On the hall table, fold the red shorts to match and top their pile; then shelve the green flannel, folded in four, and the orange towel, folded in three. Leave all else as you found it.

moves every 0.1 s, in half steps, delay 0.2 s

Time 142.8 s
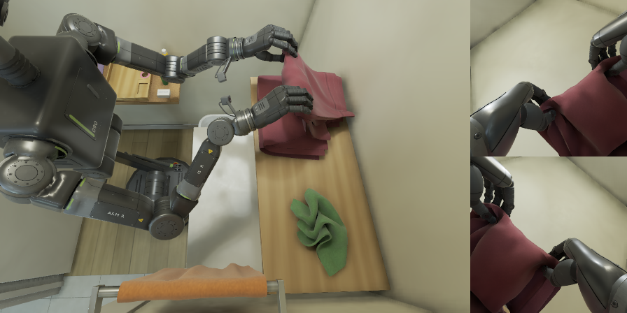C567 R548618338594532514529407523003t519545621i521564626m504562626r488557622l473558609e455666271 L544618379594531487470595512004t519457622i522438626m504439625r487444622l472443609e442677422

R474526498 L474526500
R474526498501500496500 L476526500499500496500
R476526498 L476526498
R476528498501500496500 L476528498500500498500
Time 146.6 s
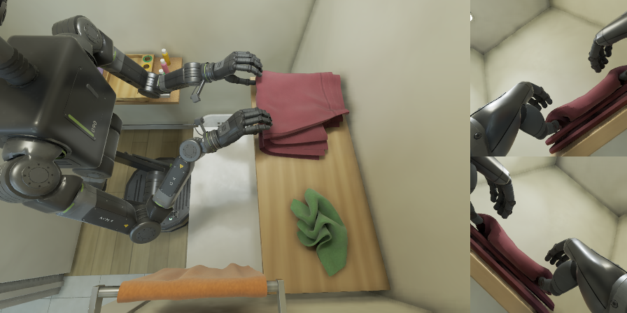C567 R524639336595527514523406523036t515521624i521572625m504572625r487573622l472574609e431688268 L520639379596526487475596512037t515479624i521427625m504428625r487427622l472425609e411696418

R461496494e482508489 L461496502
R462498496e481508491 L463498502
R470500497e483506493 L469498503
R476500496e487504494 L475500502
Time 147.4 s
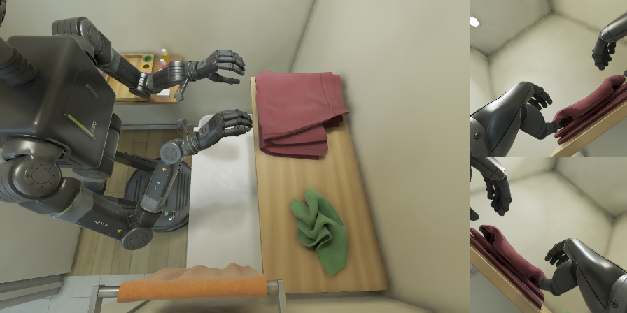C567 R512639335595527514523406523036t515521624i521572625m504572625r487573622l472574609e425691265 L508639380596526487475596512037t515479624i521427625m504428625r487427622l472425609e403698420

hold
hold
R502498500 L502500500
hold
hold
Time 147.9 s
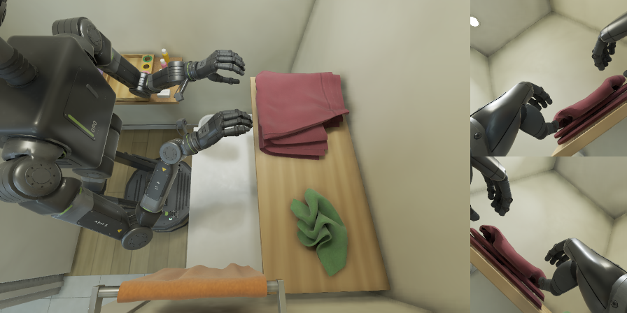C567 R512639335595527514523406523036t515521624i521572625m504572625r487573622l472574609e425691265 L508639380596526487475596512037t515479624i521427625m504428625r487427622l472425609e403698420

hold
R496504499t500497500i500504500m500503500r500503500l500504500 L500490498502502502500
R492510497500502502500t500496500i500505500m500504500r500504500l500505500 L501480496503504507500e530480541
R488518496m500504500r500504500 L501468494504508513500e551464563
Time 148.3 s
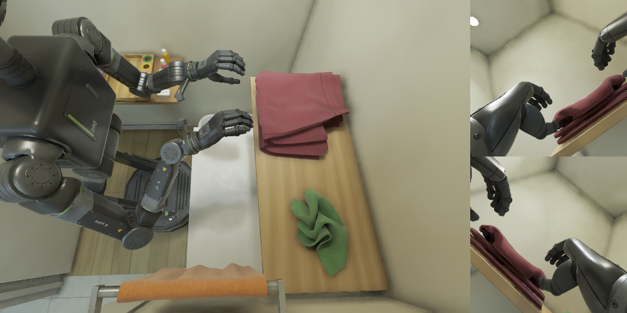C567 R513640335595527514523406523037t515521624i521573625m504573625r487574622l472575610e425691265 L509639380595527486475596512037t515479624i521427625m504428625r487427622l472425609e404697421

R486524496499502504500 L503460492505510517500
R483532495497502504500 L504452488507514521500
R481536493497502506500 L504448486508516526500
R481540493497502506500 L506448485510518528500
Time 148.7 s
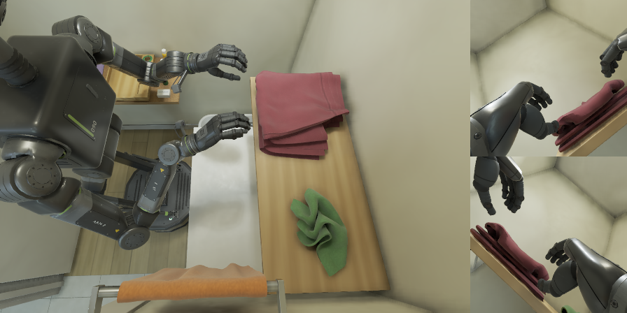C567 R511643334595529513525406523045t515517624i521577625m504577625r487577622l472579610e422692265 L509633379592535482468593517037t515479624i521427625m504428625r487427622l472425609e412692430

R481540495499502506500 L509452481510518528500
R483540495497504506500e468510497 L509458479510518526500
R485538495497504506500e472508496 L510468477510516526500
R486540498497502506500 L512478478512516526500
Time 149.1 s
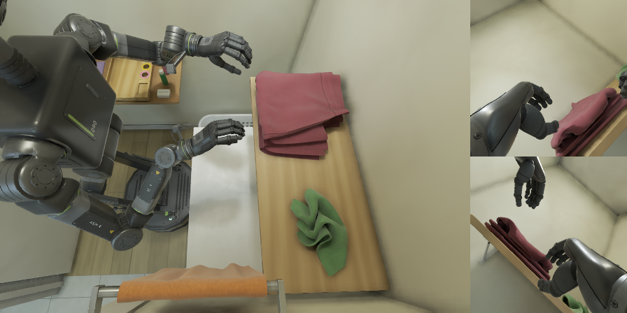C567 R506653333594533511530408525045t515517624i521577625m504577625r487577622l472579610e413695264 L511623375579555474452583529037t515479624i521427625m504428625r487427622l472425609e433671444

R486542498499502506500 L514484476512516528500
R486540498499502504500 L514490474514514527500
R488540500499502504500 L517492470514512527500
R488540500 L521494469516510527500
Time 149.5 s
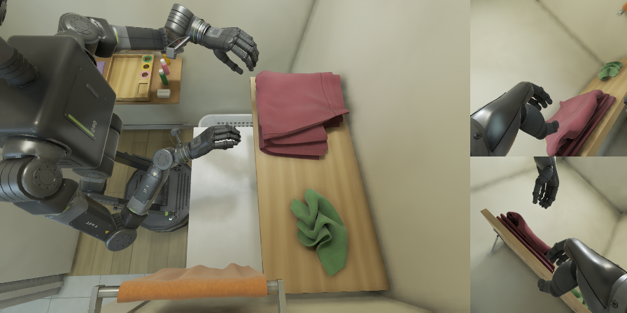C567 R504660333593536509533409525045t515517624i521577625m504577625r487577622l472579610e409697264 L513621371566569472442571539037t515479624i521427625m504428625r487427622l472425609e441661445

R488540500499500504500 L524494465516510527500
R488540500499502504500e476504500 L528496464516510527500
R490540500499502504500e478504500 L530496462514510527500
R490542500499502504500 L533496461514510527500
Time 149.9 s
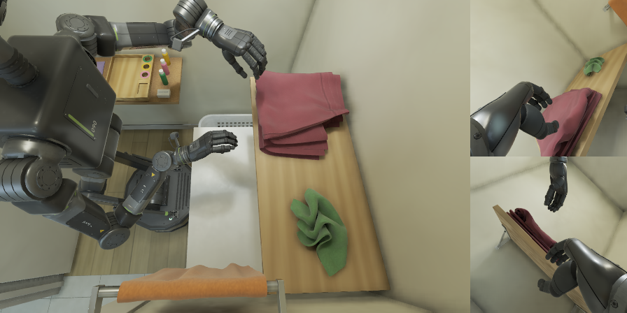C567 R502669333592539508536410526045t515517624i521577625m504577625r487577622l472579610e402698265 L517621365550583476433554551037t515479624i521427625m504428625r487427622l472425609e451650440

R489542502499500504500 L535496459516510525500
R491540503499500504500 L539498458516510525500
R491540503499502504500 L542498456516510525500
R491542505499502504500 L542500452516510527500
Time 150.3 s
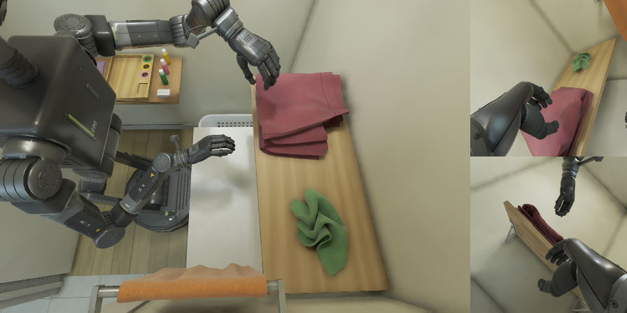C567 R500678333591541507538411526045t515517624i521577625m504577625r487577622l472579610e397699266 L523621357532593483429535561037t515479624i521427625m504428625r487427622l472425609e460639430

R491542507499502504500 L544500452516510525500
R493536505499500504500 L540500456513510522500
R495530503499500504500 L534500463511508518500
R497522504 L527500472508506513500
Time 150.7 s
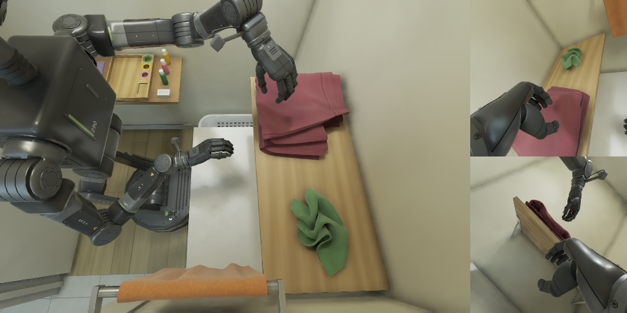C567 R499687334590544505541412525045t515517624i521577625m504577625r487577622l472579610e393700268 L532622348512599492429514569037t515479624i521427625m504428625r487427622l472425609e467627415

R497514504 L519500481507504509500
R495508503 L508500491
hold
R498498502 L498498502
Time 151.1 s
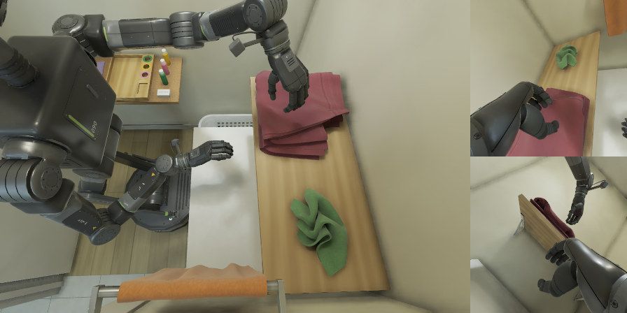C567 R498691335589545505542413526045t515517624i521577625m504577625r487577622l472579610e391700269 L537622343502600498431503573037t515479624i521427625m504428625r487427622l472425609e469616402

hold
hold
hold
hold
L496496501
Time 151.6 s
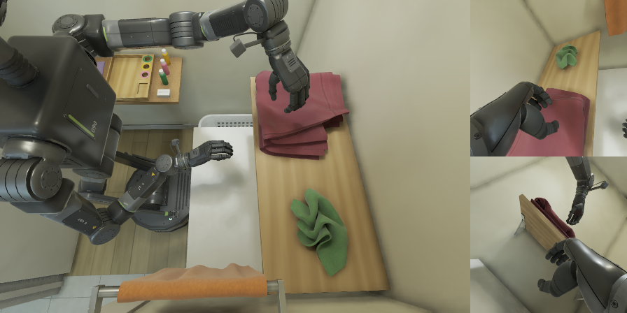C567 R498691335589545505542413526045t515517624i521577625m504577625r487577622l472579610e391700269 L537622343503600497431504573037t515479624i521427625m504428625r487427622l472425609e469616402

hold
hold
hold
B501500496
B506498483
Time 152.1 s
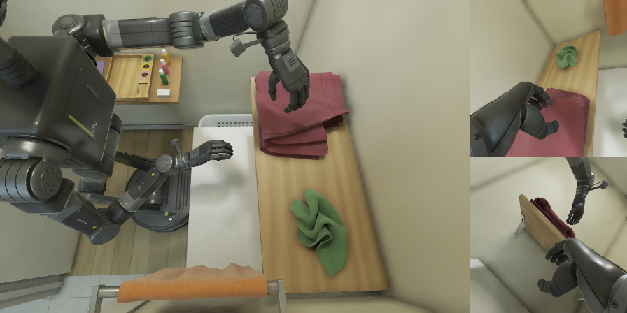C567 R498691335589545505542413526045t515517624i521577625m504577625r487577622l472579610e391700269 L537622343503600497431504573037t515479624i521427625m504428625r487427622l472425609e469617402

B512496466
B518495449
B521494438
B524492431
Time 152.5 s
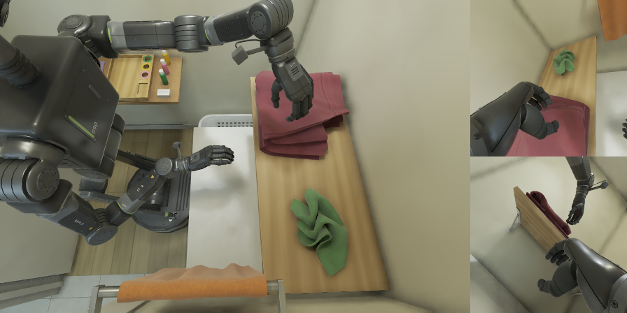C567 R501691325589545498544413522045t515517624i521577625m504577625r487577622l472579610e389700268 L540622329503600497438504578037t515479624i521427625m504428625r487427622l472425609e478617394

B523492433
B521493439
B516495451
L493494505500500500500 B511497468
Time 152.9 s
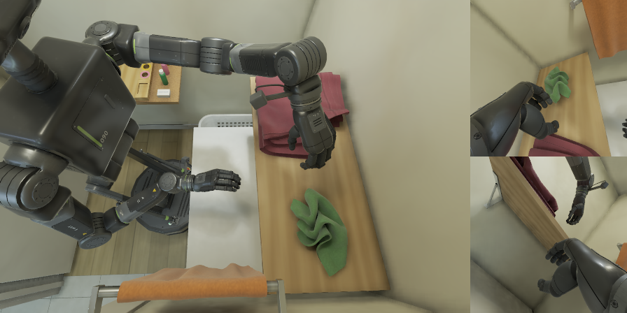C567 R506692299587545481548413513045t515517624i521577625m504577625r487577622l472579610e384700265 L545623296502600497454504589037t515479624i521427625m504428625r487427622l472425609e495617372

L493496507 B505499485
hold
hold
hold
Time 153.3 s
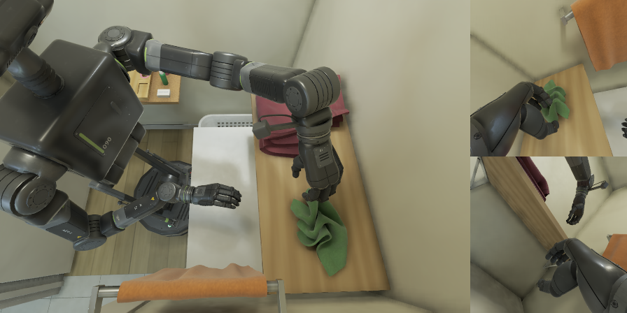C567 R505691291586545476548413510045t515517624i521577625m504577625r487577622l472579610e382700264 L544622286501600497459503591037t515479624i521427625m504428625r487427622l472425609e500617365

hold
hold
hold
hold
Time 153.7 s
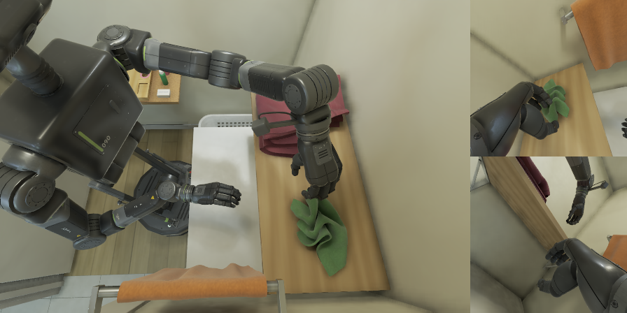C567 R505691292586545476548413511045t515517624i521577625m504577625r487577622l472579610e382700264 L544622287501600497459503591037t515479624i521427625m504428625r487427622l472425609e499616365

hold
hold
Le502488512
Le504476522
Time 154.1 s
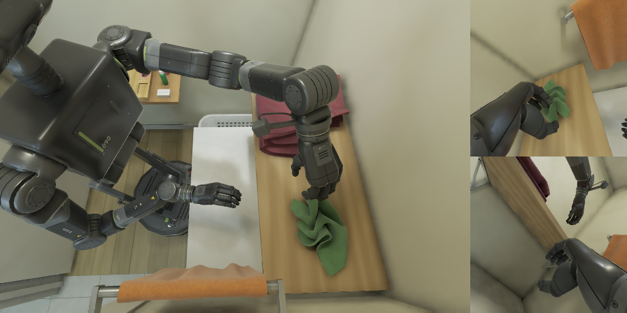C567 R505691292586545476548413510045t515517624i521577625m504577625r487577622l472579610e382700264 L544622286501600497459503591037t515479624i521427625m504428625r487427622l472425609e499616365

Le505468526
Le503466526
Le502466522
Le500468520
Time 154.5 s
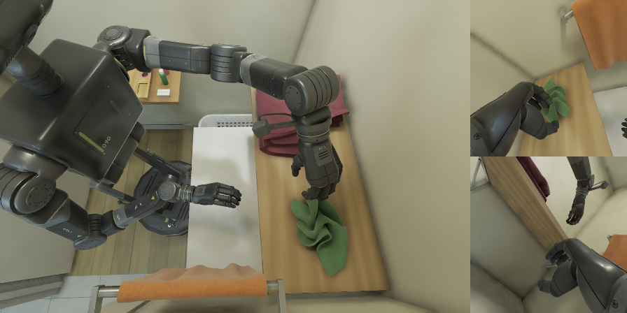C567 R505691291586545476548413510045t515517624i521577625m504577625r487577622l472579610e382701264 L544622286501600497459503591037t515479624i521427625m504428625r487427622l472425609e500613368

Le499470516
hold
hold
hold
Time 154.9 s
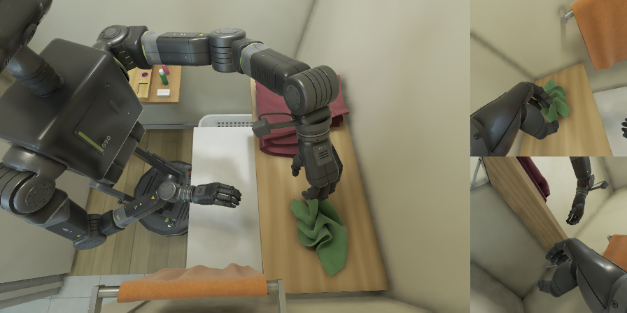C567 R505691292586545476548413511045t515517624i521577625m504577625r487577622l472579610e382700264 L544622287501600497459503591037t515479624i521427625m504428625r487427622l472425609e500605372

hold
Lt500502500i500497501m500499500
Lt500511502i501488503m500492502r500507497l501504499
Lt500523501i502476501m501480502r502527479l504520493
Lt500527499i502474499m502472501r503533458l507534475
Lt500522497m502475499r502522452l505530459
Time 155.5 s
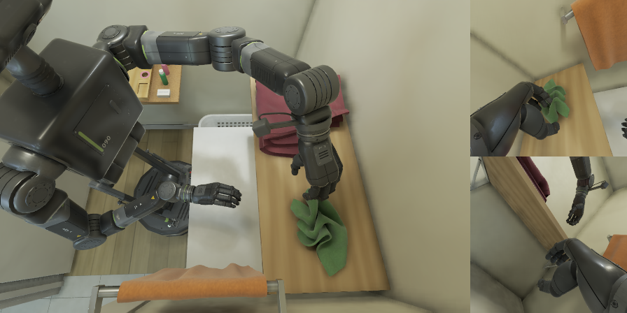C567 R505691292586545476548413510045t515517624i521577625m504577625r487577622l472579610e382700264 L544622286501600497459503591050t515485626i522419627m504423626r487432620l473428609e500605373

Lt500513497i501490497m501485498r501507469l503515462
Ll500502476
hold
Lr500500498l500499497
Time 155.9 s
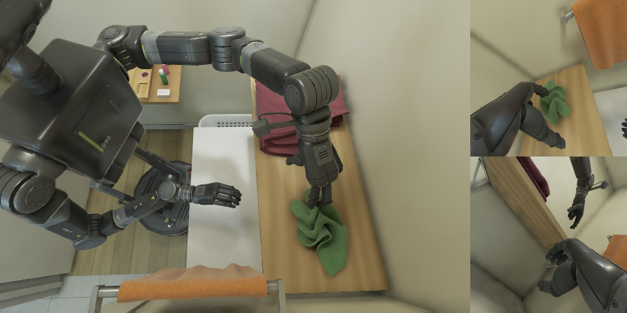C567 R505691292586545476548413510045t515517624i521577625m504577625r487577622l472579610e382700264 L544622286501600497459503591096t515512623i523396624m506394626r490461570l479462564e500605373

Li500499500r500500498l500500498
L498498500t500492502i500507502m500503500r500499497
L500500500t500486502i500514502m500508500
L500502498t500484501i500516501m500512500
L501506496t500488500i500511500m500512500
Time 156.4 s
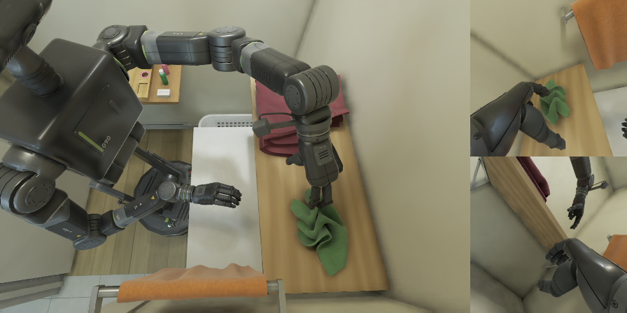C567 R505691292586545476548413510045t515517624i521577625m504577625r487577622l472579610e382700264 L544622286501600497459503591091t515506624i524401626m506397625r490460567l478461560e500606372

L503508493498500498500t500490500i500510500m500512500
L505512491t500488500i500511500m500512500
L505512491498500498500t500486500i500511500m500512500
L504514489498502498500i500510500m500512500
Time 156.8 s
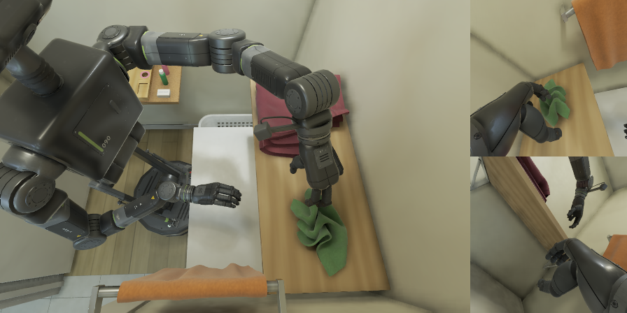C567 R505691292586545476548413510045t515517624i521577625m504577625r487577622l472579610e382700264 L545624285502600496459504591064t515492625i524415626m506411625r490460566l478461559e500606372

L504514489t500498500i500505500m500507500
L504516489498500498500t500498500i500503500m500505500
L505514491498500498500t500498499i500503499
L505514493t501488498i500507499m500505499r500500497l501499498
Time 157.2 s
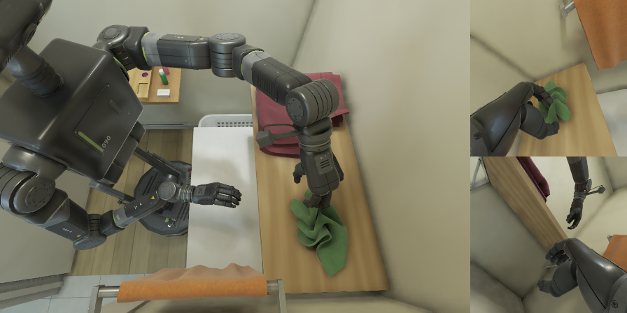C567 R505691292586545476549413510045t515517624i521577625m504577625r487577622l472579610e382700264 L547628282502600495460506591042t515482625i524426626m506424625r490460566l478461559e500609370

L503514493498500498500t500498500i500501500m500501500r500500499l501500500
L503516493498500498500t500502500i500498500m500501500
L503516493496500499500t499505501r500500501l500500501
L505516493i500498500r500500501
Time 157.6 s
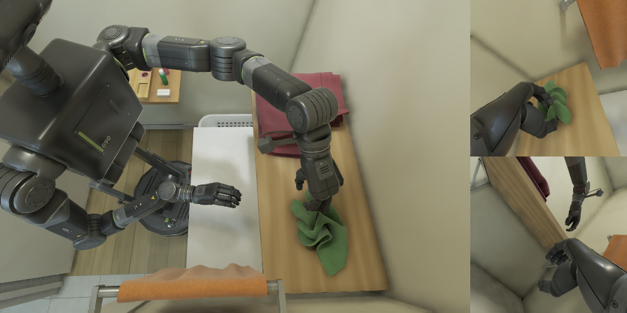C567 R505691292586545476548413510045t515517624i521577625m504577625r487577622l472579610e382700264 L548631281503600493460508591034t515477624i524429625m506427625r490460565l479461559e500611369

L503516493
L503516493498502498500
L501516494
L501516496
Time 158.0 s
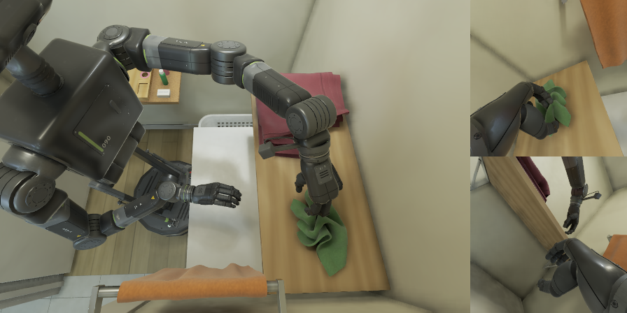C567 R505691292586545476549413510045t515517624i521577625m504577625r487577622l472579610e382700264 L549635279503600492460509591038t515479624i524427625m506427625r490460566l479461559e500613368

L501516496
L501518496
L501518496
L501518496
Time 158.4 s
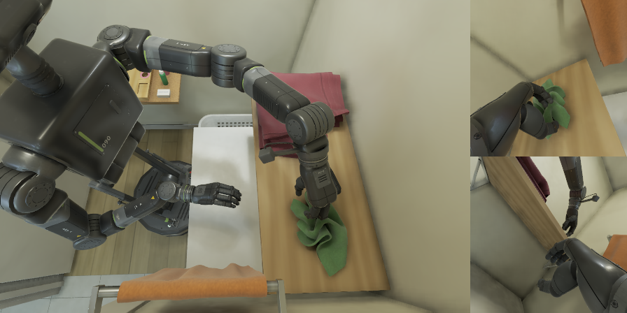C567 R505691292586545476548413510045t515517624i521577625m504577625r487577622l472579610e382700264 L550639278504600491461510591038t515479624i524427625m506427625r490460566l479461559e500616367

L503518495
L502518498
L502518498
L500516498
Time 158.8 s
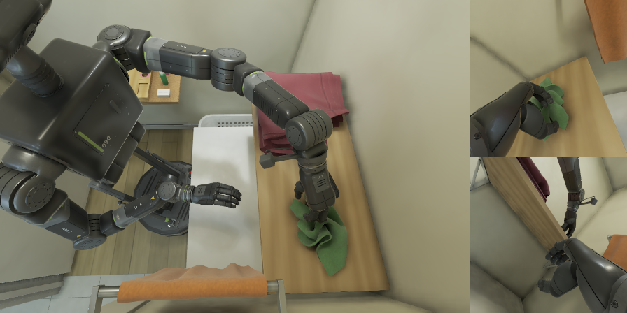C567 R505691292586545476548413510045t515517624i521577625m504577625r487577622l472579610e382700264 L551643277504600491461510591038t515479624i524427625m506427625r490460566l479461559e500617367

L500514498e500500502
L500510500e500498502
L500504500e498500502
Le500506502
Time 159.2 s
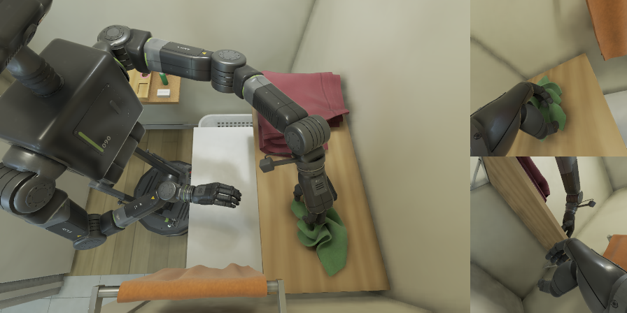C567 R505691292586545476549413510045t515517624i521577625m504577625r487577622l472579610e382700264 L551646276504600491461510591038t515479624i524427625m506427625r490460566l479461559e500619366

hold
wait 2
L496504503
L496510503498500500500
L498514502
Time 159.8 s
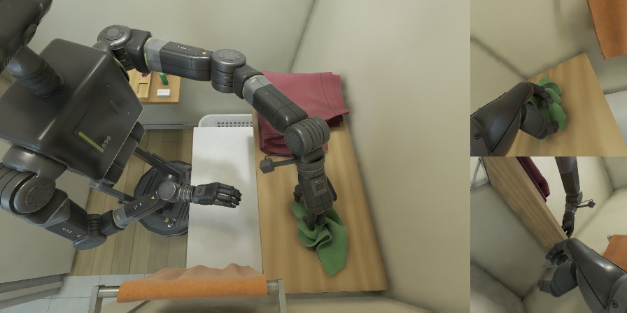C567 R505691292586545476548413510045t515517624i521577625m504577625r487577622l472579610e382700264 L551647276504599491461510591038t515479624i524427625m506427625r490460566l479461559e500619366

L498512502
L498512500
L496512501
hold
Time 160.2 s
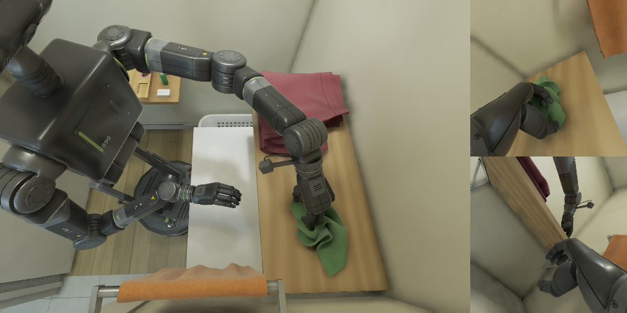C567 R505691292586545476548413510045t515517624i521577625m504577625r487577622l472579610e382700264 L551650276504599490461511591038t515479624i524427625m506427625r490460566l479461559e500621367

hold
hold
L498502500m500499500
hold
L498504502
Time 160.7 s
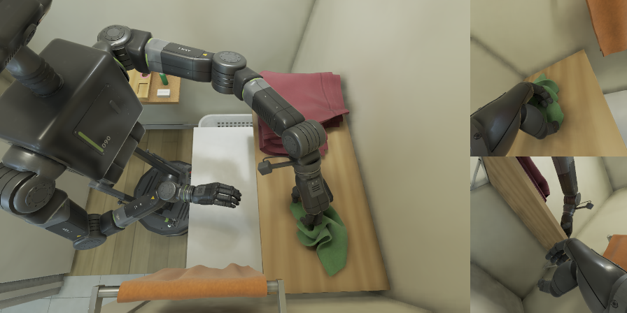C567 R505691292586545476548413510045t515517624i521577625m504577625r487577622l472579610e382700264 L551651276504599490461511591038t515479624i524426625m506427625r490460566l479461559e500622368

hold
L498504502m501500501
L498504500
Li500501501
hold
Lt500498500i500501500m500501500
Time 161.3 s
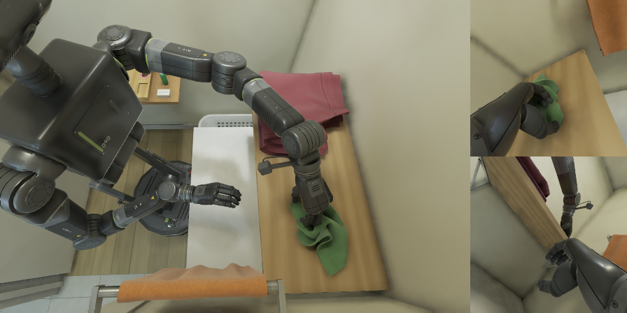C567 R505691292586545476548413511045t515517624i521577625m504577625r487577622l472579610e382700264 L551651276504599489461511591038t515479624i524426626m507427625r490460566l479461559e500622368

L498506500500500500500t501491499i500504499m499505499r500500499l500500499
Lt501483497i499508498m499509498r500500497l500500497
L498506502500500500500t502476493i499513497m499512496
L497504505500500500500t502479493i499513497m500512496r500500497l501499497
L497504505i499510498m500509498r500500497l501499498
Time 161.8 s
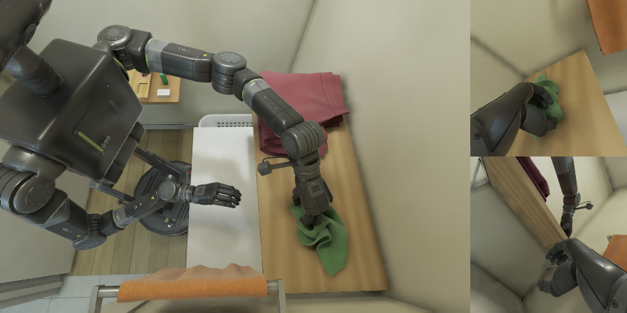C567 R505691291586545476548413510045t515517624i521577625m504577625r487577622l472579610e382700264 L551652276505599489461512591015t516464622i523433624m506434623r490460564l478461557e500622368

L498504502500500500500i499507499m500506499l501499498
L498504502t500497500m500504500r500500497l500500498
L498506502498500500500t500495499i500507498m500504499l500500498
Lt500496500i500506499m500504500r500499497l500500498
